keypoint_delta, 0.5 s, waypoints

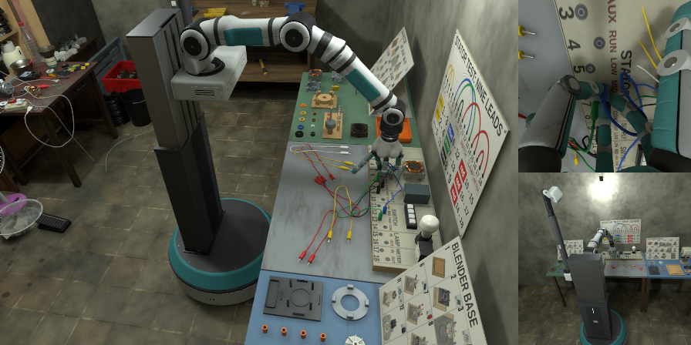R 393 958 1080, -1 100 0, 36 1 -93, 15, tips 0 -16 145, 105 -35 136, 9 12 145, -9 12 145, -102 -33 138. Base. Camera 1017, -5 66 75, 100 7 0

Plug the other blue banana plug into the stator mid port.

R500480500493500517507500483t500493502i508498492m507511502r496507502l493497495 B500499500
